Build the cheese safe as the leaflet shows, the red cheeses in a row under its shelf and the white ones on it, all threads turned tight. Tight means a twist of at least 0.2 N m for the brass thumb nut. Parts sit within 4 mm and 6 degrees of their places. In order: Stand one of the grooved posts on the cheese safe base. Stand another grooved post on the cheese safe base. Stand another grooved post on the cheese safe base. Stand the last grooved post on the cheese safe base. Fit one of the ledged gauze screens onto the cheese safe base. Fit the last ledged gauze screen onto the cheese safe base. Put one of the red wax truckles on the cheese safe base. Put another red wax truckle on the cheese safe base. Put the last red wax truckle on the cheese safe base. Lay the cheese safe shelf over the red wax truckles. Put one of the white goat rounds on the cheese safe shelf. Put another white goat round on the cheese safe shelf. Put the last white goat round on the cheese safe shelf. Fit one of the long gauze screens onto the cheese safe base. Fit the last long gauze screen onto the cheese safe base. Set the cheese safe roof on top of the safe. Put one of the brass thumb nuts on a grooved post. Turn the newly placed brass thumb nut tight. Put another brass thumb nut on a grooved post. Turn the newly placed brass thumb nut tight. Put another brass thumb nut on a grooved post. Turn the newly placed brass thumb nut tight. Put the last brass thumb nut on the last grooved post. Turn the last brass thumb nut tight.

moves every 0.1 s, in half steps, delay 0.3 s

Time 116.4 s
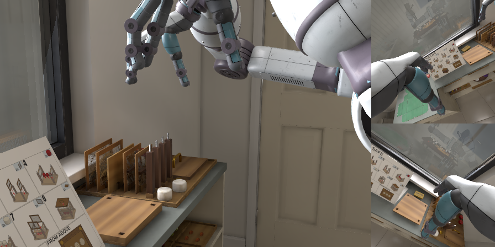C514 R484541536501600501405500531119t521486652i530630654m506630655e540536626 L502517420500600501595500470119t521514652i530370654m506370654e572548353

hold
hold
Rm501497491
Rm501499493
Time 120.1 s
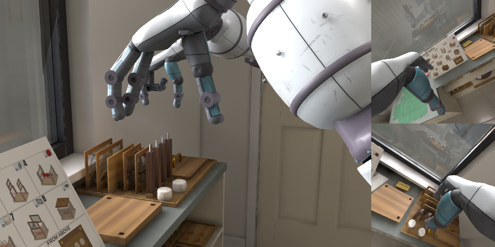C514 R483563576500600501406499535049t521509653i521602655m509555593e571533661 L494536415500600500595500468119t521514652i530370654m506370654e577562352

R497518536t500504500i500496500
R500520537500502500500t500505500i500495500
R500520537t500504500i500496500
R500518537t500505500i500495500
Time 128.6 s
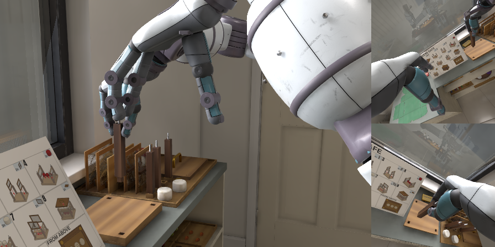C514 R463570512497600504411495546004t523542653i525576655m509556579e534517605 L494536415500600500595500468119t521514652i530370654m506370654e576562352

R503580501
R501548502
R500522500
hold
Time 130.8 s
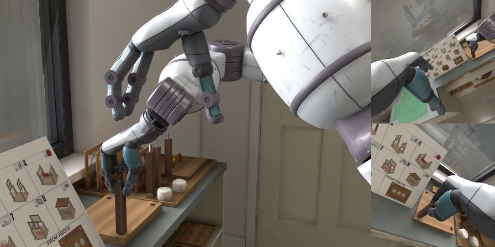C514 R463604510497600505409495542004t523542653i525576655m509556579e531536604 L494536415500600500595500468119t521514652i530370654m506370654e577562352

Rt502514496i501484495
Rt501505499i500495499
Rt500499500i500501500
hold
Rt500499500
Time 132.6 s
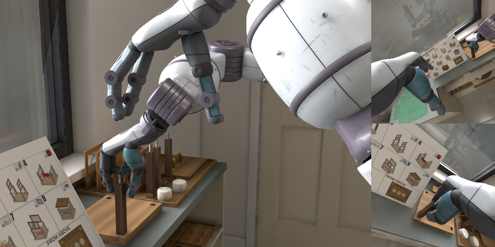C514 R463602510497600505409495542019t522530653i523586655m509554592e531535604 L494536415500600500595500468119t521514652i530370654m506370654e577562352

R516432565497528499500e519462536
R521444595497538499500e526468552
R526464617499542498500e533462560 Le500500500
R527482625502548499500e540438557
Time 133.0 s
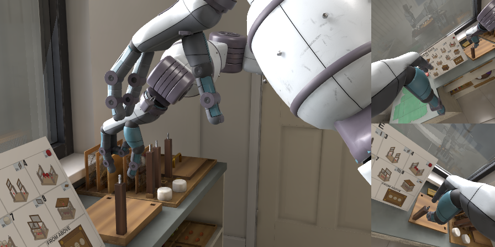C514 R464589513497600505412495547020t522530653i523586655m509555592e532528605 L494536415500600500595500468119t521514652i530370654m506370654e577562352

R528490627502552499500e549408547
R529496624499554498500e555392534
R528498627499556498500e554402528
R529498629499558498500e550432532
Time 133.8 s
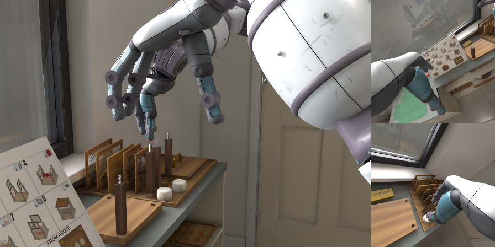C514 R476580566500600503469497595020t522530653i523586655m509555592e553498628 L495536415500600500595500468119t521514652i530370654m506370654e577562352

R530514626502550499500e538514556
R528528621500546500500e535520553
R523540609500540500500
R516550578501528497500
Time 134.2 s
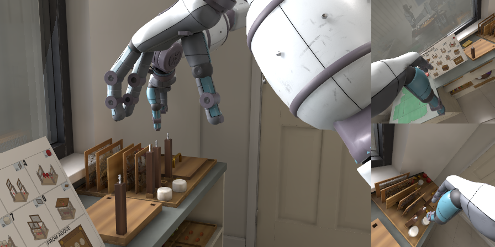C514 R482581593501600503508497600020t522530653i523586655m509555592e562497639 L494536415500600500595500468119t521514652i530370654m506370654e576562352

R509552544501520497500
R502534516
R502514504
hold
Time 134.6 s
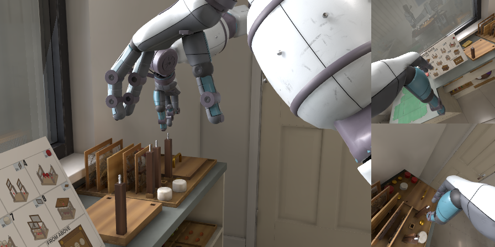C514 R487590613502600502533497594020t522530653i523586655m509555592e566504647 L494536416500600500595500468119t521514652i530370654m506370654e576562353

hold
hold
hold
R500514500501502502500
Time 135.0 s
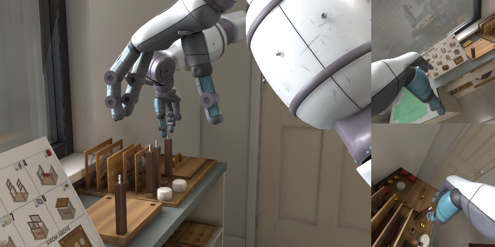C514 R487593614503600503536497593020t522530653i523586655m509555592e565505647 L494536415500600500595500468119t521514652i530370654m506370654e576562352

R502526499
R504536498
R502538499e490512496
R500538500
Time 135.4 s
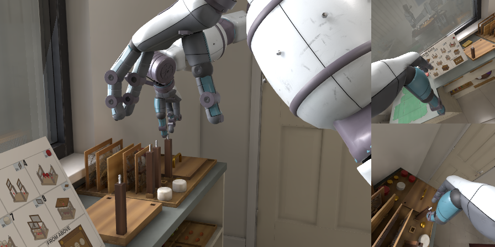C514 R487594614502600503537497593020t522530653i523586655m509555592e565506647 L494536415500600500595500468119t521514652i530370654m506370654e576562352

R500530500
R500518500
R500508500
hold
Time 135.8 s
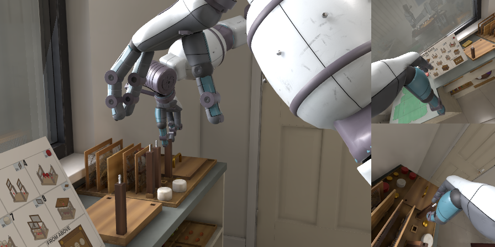C514 R488602614502600503537496593020t522530653i523586655m509555592e563509647 L494536415500600500595500468119t521514652i530370654m506370654e576562353

Rt500503500i500497500
Rt499506500i500493500
hold
Rt500505500i501493500
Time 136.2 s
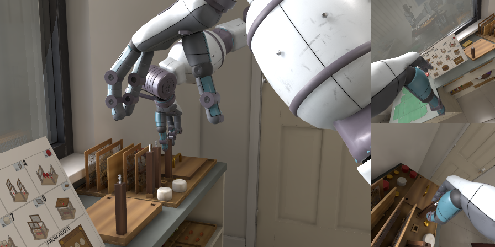C514 R488604614502600503537497593020t522530653i523586655m509555592e563510647 L494536415500600500595500468119t521514652i530370654m506370654e576562352

Rt500505500i501493500
Rt500505500i501494500
Rt500505500i501493500
Rt501504498i501494498
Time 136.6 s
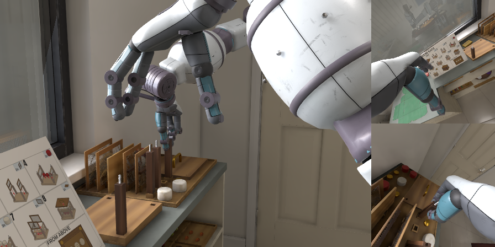C514 R488604614502600503537497593010t521536653i523579655m509555592e563510647 L494536415500600500595500468119t521514652i530370654m506370654e576562352

Rt501512496i502487495m500499497
Rt502520493i503480492m500499496
R500498500t502522493i503480492
R500494500m500500496
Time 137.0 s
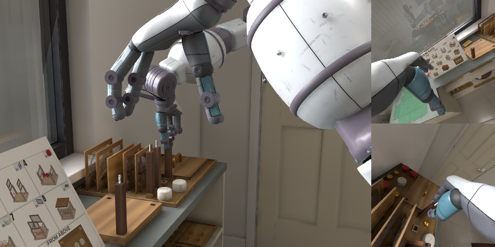C514 R488604614502600503537497593006t521538654i524574656m509555592e563510647 L494536415500600500595500468119t521514652i530370654m506370654e576562352

R500486500m500500496
R500478500m500500496
R500474500m500500496
R500482500
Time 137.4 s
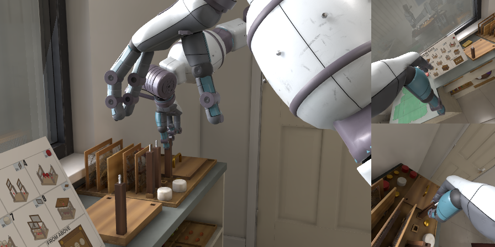C514 R488603614502600503537497593004t521539653i524573655m509554588e563509647 L494536415500600500595500468119t521514652i530370654m506370654e576562352

R500492500m500500496
hold
hold
R500478500500490500500t503521494m500501498
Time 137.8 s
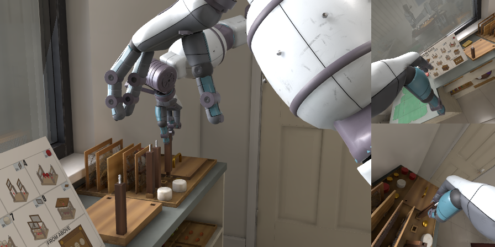C514 R488599614502600503537497593004t521539653i524573655m509554583e564508647 L494536415500600500595500468119t521514652i530370654m506370654e576562352

R499454498500478500500e521468504
R498432494500462500500e533454508
R495422489500450500500e539454510
R489420483501442502500e542458513
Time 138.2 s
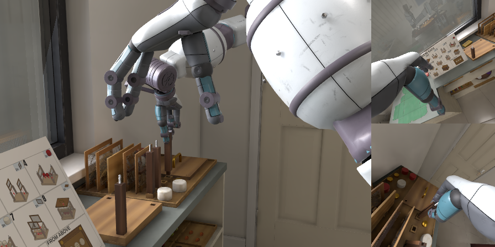C514 R487596614502600503532497595004t521539653i524573655m509555580e566504648 L494536415500600500595500468119t521514652i530370654m506370654e576562352

R483428479501440502500e544466517
R477436475498438501500e539474516
R473444470498438501500e534480514
R468452463499438503500e527488513
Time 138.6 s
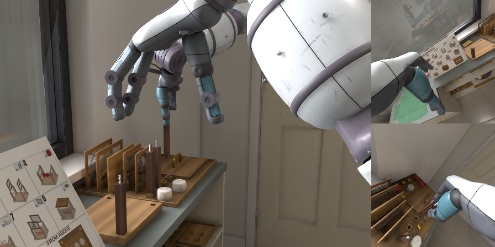C514 R485580611500600503495497600004t521540653i524573655m509555579e575495650 L494536415500600500595500468119t521514652i530370654m506370654e576562352

R466460460499438503500e521496513
R464468459498438501500e514504514
R460476456498438501500e510510513
R459486456498438501500e505516513
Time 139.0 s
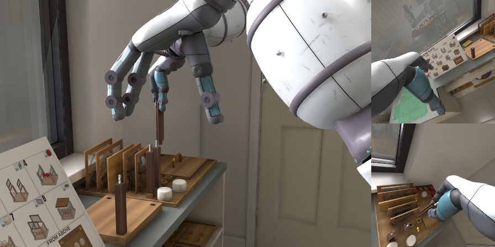C514 R480569605499600503456497590004t521540653i524573655m509555579e580493652 L494536415500600500595500468119t521514652i530370654m506370654e576562353

R458490455497438503500t504521493m500501499e500520511
R460496454496440502500e496526512
R460502454496440502500e491530510
R458504455496438502500e486532508
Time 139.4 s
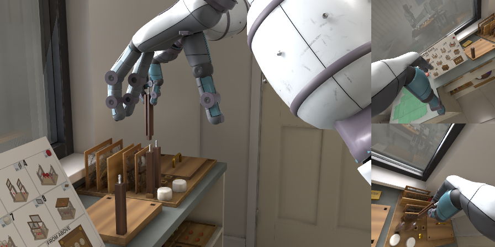C514 R472564596499600502420498560004t521540653i524573655m509555579e581494654 L494536415500600500595500468119t521514652i530370654m506370654e576562352

R459508456498438501500
R459512456498438501500
R458520455496438502500
R458528455496440500500e460554492
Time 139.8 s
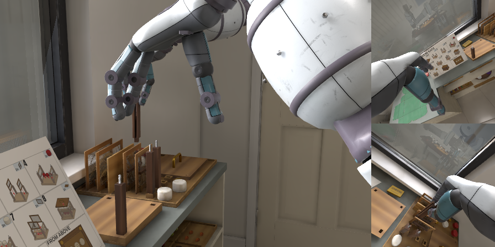C514 R463564586499600501402499519005t521540653i524574655m509556578e579499655 L494536415500600500595500468119t521514652i530370654m506370654e576562352

R459536458497440499500e455556486
R463546461498440501500e450568484
R466554464498438501500e449578482
R471564471497438499500
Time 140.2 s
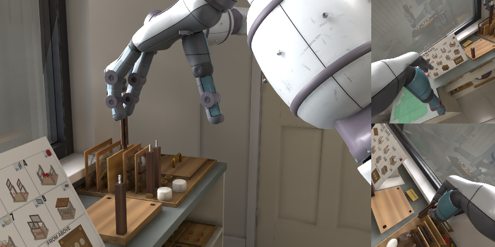C514 R454568575499600500405499468005t522540653i524573655m509556578e569511653 L494536415500600500595500468119t521514652i530370654m506370654e576562352

R478576477499440498500
R482580483500442500500
R488582487500446500500e461576468
R493572494500462500500e472554475
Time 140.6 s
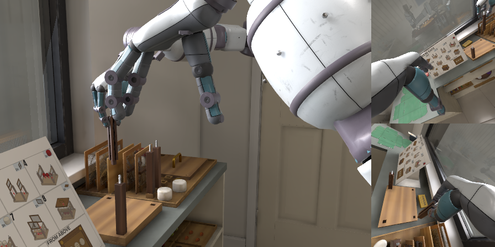C514 R447580568500600499430500429005t522540653i524573655m509556578e558529648 L494536415500600500595500468119t521514652i530370654m506370654e576562352

R497552499500478500500
R500530500
hold
R500500500
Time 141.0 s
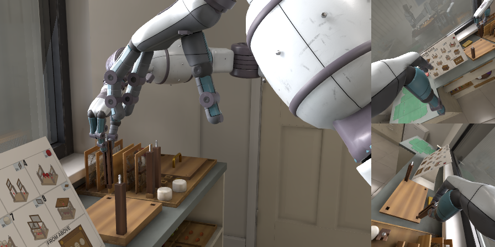C514 R445594566501600499456499410005t522540653i524573655m509556578e553540644 L494536415500600500595500468119t521514652i530370654m506370654e576562352

R500500500502500499500
hold
hold
R502502499497496503500
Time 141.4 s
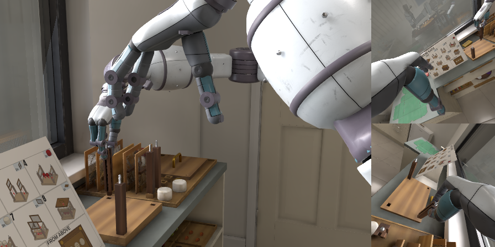C514 R445598566501600499459499409005t522540653i524573655m509556578e552543643 L494536415500600500595500468119t521514652i530370654m506370654e577562352

R504504500496494506500
R504506500
R502506499
R501510497
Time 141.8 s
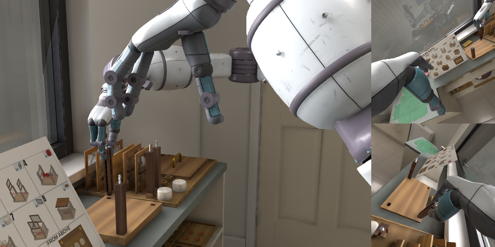C514 R445599566500600498461498408005t522540653i524573655m509556578e552544644 L494536415500600500595500468119t521514652i530370654m506370654e577562352

R499514498
R500518500
R501522502
R501514502
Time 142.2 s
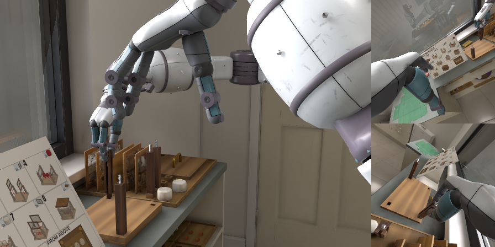C514 R446600566499600497462497408005t522540653i524573655m509556578e552545644 L494536415500600500595500468119t521514652i530370654m506370654e577562352

R500504500
hold
hold
Rt502516495i502485495
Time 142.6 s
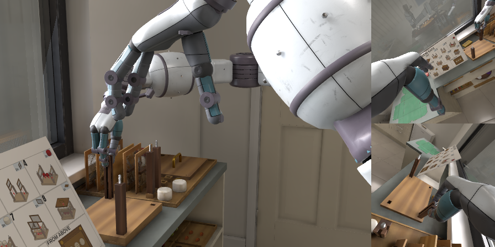C514 R446604566499600497462497408005t522540653i524573655m509556578e552547644 L494536415500600500595500468119t521514652i530370654m506370654e576562353

Rt501505499i501495499
Rt500499500i500501500
hold
R500502500t500499500
Ri500500499
Rt500497500i499502500
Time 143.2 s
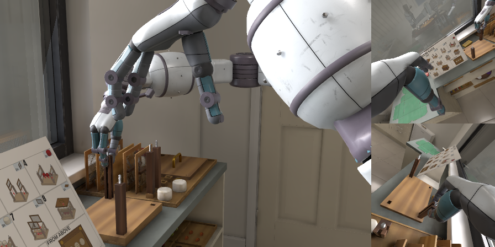C514 R446604566499600497462497408008t521538653i524576655m509556578e552547644 L494536415500600500595500468119t521514652i530370654m506370654e577562352

Rt501494500i499508500m500498503
Rt500491500i498511500m500499505
Rt500495500i499508500m500499510
Ri500503500
Rt500501500m499500508
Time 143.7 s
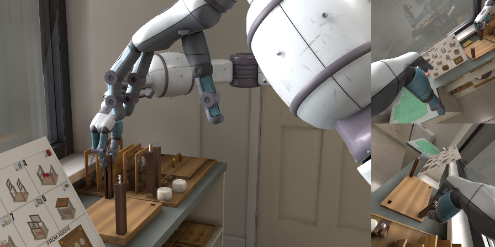C514 R446604566499600497462497408016t522532653i523582655m509555581e552547644 L494536415500600500595500468119t521514652i530370654m506370654e577562352

R500496500m500499504
R500478500m500500503e500484500
R500458500m500500502e500474500
R500444500500504500500e506468504
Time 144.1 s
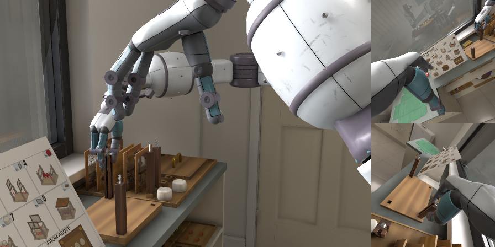C514 R446604566499600497462497408019t521530653i523586655m509554590e552547644 L494536415500600500595500468119t521514652i530370654m506370654e577562352

R503440501500510500500e513462510
R515434511500528500500
R530434520498548501500
R543444532498558501500
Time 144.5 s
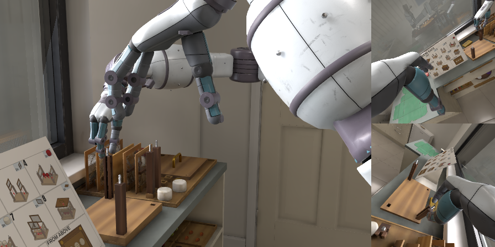C514 R446595566499600497460497408019t522531653i523585655m509554592e553543644 L494536415500600500595500468119t521514652i530370654m506370654e576562352

R554462538498562501500e577424557 Le498500501
R558480541500564500500
R555488540500566500500
R554496538499566498500
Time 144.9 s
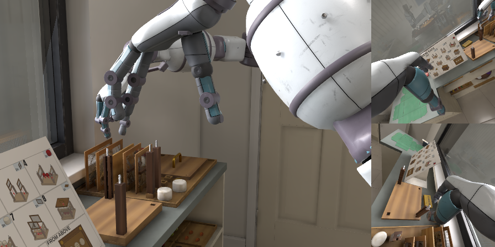C514 R454582572497600499426497433019t522531653i523585655m509554592e567526656 L494536415500600500595500468119t521514652i530370654m506370654e576562353

R554502538499564498500e552454522
R555510540499564498500e541466516
R556516542499566498500e531478511
R553530541501564497500e518490508
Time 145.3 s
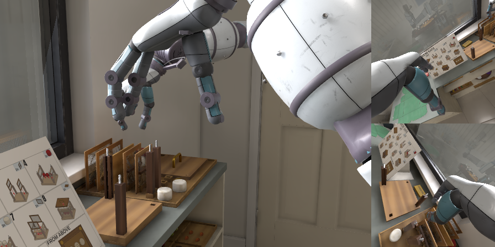C514 R466581581497600500403497475019t522531653i523585655m509554592e580514663 L494536415500600500595500468119t521514652i530370654m506370654e576562353

R545542536501560497500e505496502
R529550523501548497500
R513548512501534497500
R504532505503518497500
